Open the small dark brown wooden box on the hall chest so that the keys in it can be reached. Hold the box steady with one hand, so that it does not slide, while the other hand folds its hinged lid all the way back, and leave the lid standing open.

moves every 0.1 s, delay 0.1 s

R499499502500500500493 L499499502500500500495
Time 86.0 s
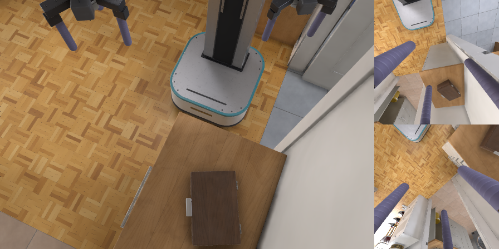C570 R453643357500600500592500460116e453587456 L561665380500600500592500460116e653635383

R500503497499502498500 L496501498499501499500
R501509490499504496479 L492503491497504498482
R501518479499507493500 L484507482494507496500
R503526469498511489484 L477511474492510495489
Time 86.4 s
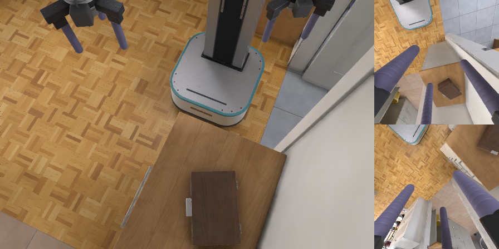C570 R454645354504600499590496456093e452588454 L559667377502600497590497456098e651634382

R504530464497513487500 L473514469491512494500
R506531464496513487483 L474514469490513494488
R508531465496513487500 L475514471490513495500e473486491
R509530466496513487484 L476515471490513495489e473475499
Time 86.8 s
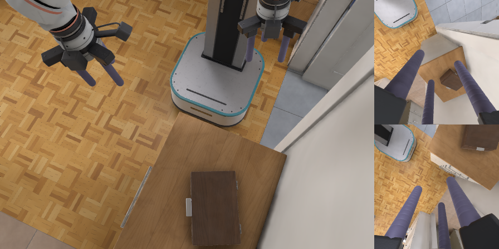C570 R456659337522597494577478440060e449597442 L548673363510598483579482442075e640628376

R509531466496513487500 L476516471490513494500e473465506
R509532466496514487484 L475516470490512495488e470465508
R509533466496514487500 L475518470490512495500e468471506
R510533466496513487483 L476519470490513495488e466477504
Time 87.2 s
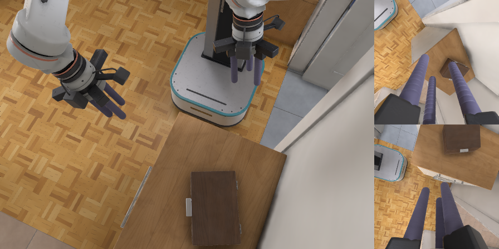C570 R460674321539591484557462427029e446609432 L537681349514593467565466432051e627615377

R511533467496513487500 L476520471490513495500e466483501
R512533468496514487487 L477520471489513495491e466491497
R513534469496514487500 L478521472490513495500e467498494
R514534470496514487500 L478522472490513495500
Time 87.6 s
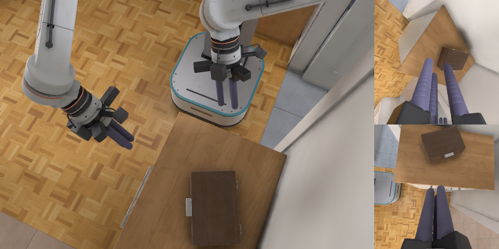C570 R465689306551581471533450420009e444622424 L527691335515586451547451427029e612607378

R514534471496514487500 L479524473490513495500
R515535472497513487500 L479525473490513495500
R516536473497513487500 L479526474490513494500e467507493
R517536474496514487500 L480528475490513494500e459499501
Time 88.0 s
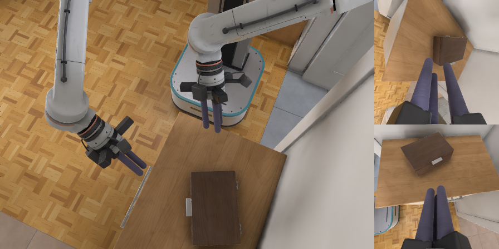C570 R471706293559569457506444418008e443636417 L517702322512577437528437428029e599609374

R516536476496514487500 L481529477490513495500e458499503
R517536478496514487500 L482528478490513495500e459503503
R516531482496512489500 L486525481492511496500e464506502
R513523488497509492500 L490518486494508497500e471506502
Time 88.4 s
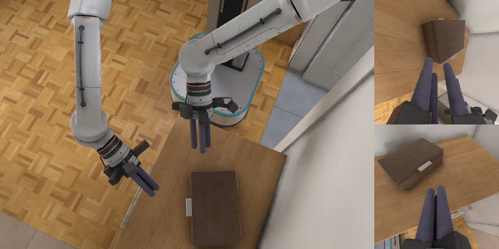C570 R478720283561556444481442421008e444652413 L510714312506568426510426433029e581608375

R507511494498506495500 L495510493496505498500e481504502
L499503499e492503500
R501498502 Le498502499
hold
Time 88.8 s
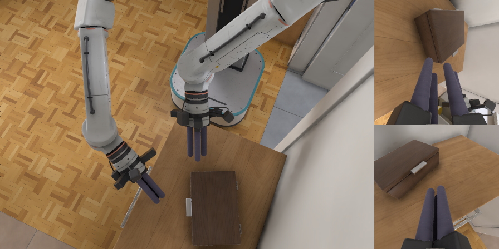C570 R481727279560549437469442425008e444659412 L507719308503563422502422437029e573609377

hold
hold
hold
R501498503
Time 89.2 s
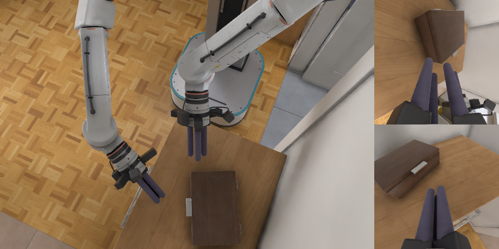C570 R481727279560550437469442425008e444659412 L507720308502563422502422437029e573609377

L501498502
hold
hold
hold
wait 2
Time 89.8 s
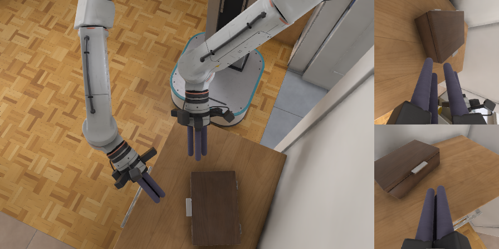C570 R481727279560550437469442425008e444659412 L507719308502563422502422437029e573609377

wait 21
R515505496 L502513499
R529511490 L503527496
R534513486 L503530492
R532509486 L501525490
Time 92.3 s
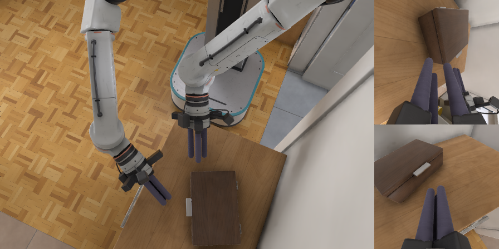C570 R487730277560550437469442425008e449662409 L508725307503563422502422437029e571613375

R525504491 L500516491
R516498496 L501507494
R507491500500500500500 L500501498
R502486503 L500500500
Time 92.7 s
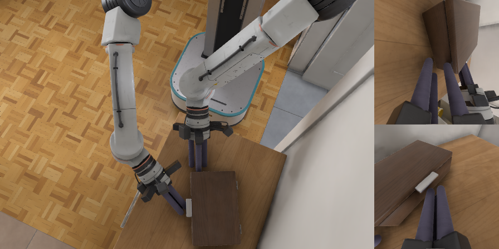C570 R498733272560550437469442425008e460669406 L508734302503563422502422437028e568619371

R500480503
R502476503
R504476503
R505478503 L500497500
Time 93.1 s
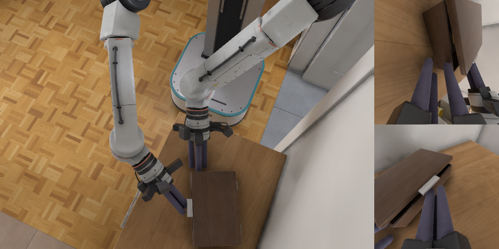C570 R499725272560550437469442425008e459663406 L508734302503563422502422437028e568619371

R504485503 L500489500
R502491503 L500482498e508495500
R501494503 L501486492
R501495503 L501495486500500500491
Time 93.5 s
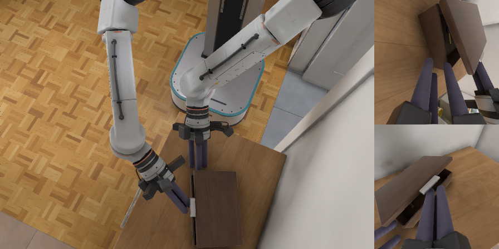C570 R501719272560550438470442424008e458657406 L508730301502563422502422437029e570617372

R502495503 L501503489
R503492502 L500505496
R507483502 L500505501
R513473502
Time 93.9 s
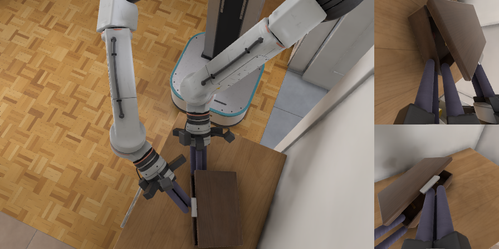C570 R501717272560550437469442424008e458656407 L508729297502563422502422437020e571618371

R523464502
R533462503
R541465503
R543471502
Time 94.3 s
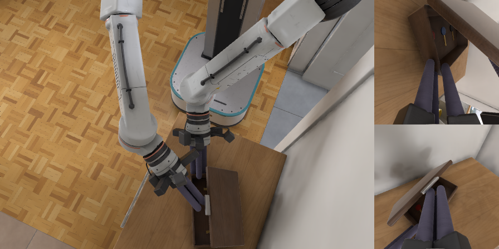C570 R511703272560550437470442424008e462645407 L508729297503562422502421438021e570618371

R544480502
R540488502
R530494502
R518496502
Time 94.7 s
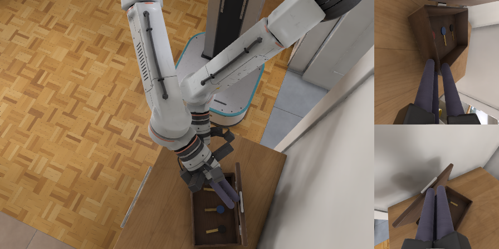C570 R528694273560550438470442424008e473639407 L508729297502562422502421438021e570618371

R508498502
hold
hold
hold
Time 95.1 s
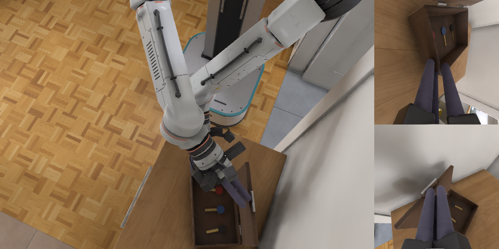C570 R535693273560550437469442425008e476638407 L508729297503562422502421438021e570618371

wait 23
R497499502 L500504502501501500524
R491498503
R480496503 L500502504
R470495504500500500527 L500500506
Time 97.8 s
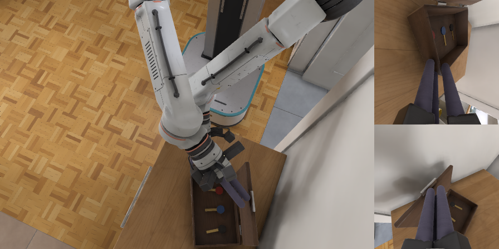C570 R533692273560550437469442425008e474638407 L508729297502562421502421438021e571618371

R461493506 L499489511
R456490508500500500540 L499479520500500500526
R453489509500500500537 L499470528
R453491508500500500540 L500465532500500500540
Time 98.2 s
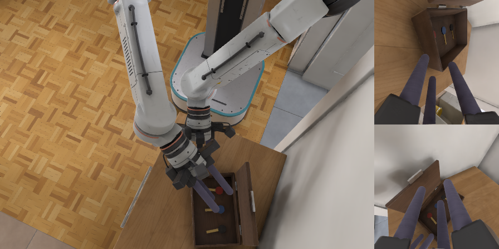C570 R517690274560550437469442425050e464634410 L508726301502563422502422437061e572614373

R455493506500500500540 L500463533500500500540e509476517
R458493505500500500525 L499465531501499499529e509479517
R467494504 L500473524e505484514
R478496504 L500482517e503490509
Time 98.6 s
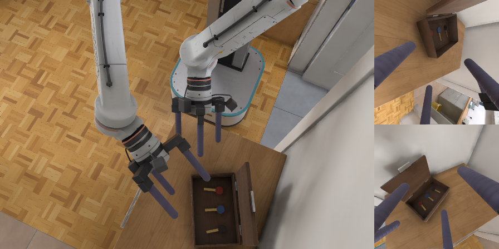C570 R497686276560550437469442425116e454634413 L508710315502563422502422437116e576602382

R490498503 L500490509500500500500
hold
R501499501
hold
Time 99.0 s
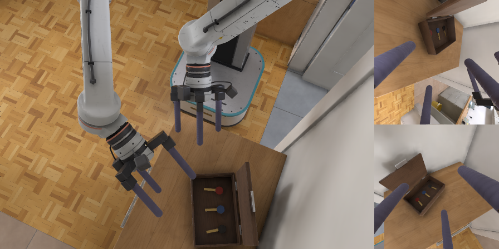C570 R491686277560550437469442425116e451634414 L508706320502563422502422437116e578599385

hold
L500499502
hold
L500499501
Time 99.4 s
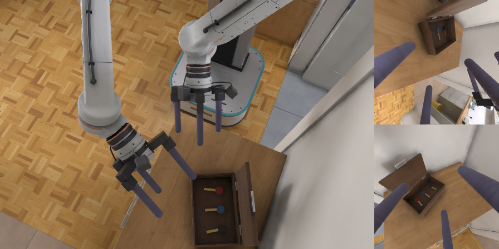C570 R491686277560550437469442425116e451634414 L508706320502563422502422437116e577599385

hold
hold
hold
hold
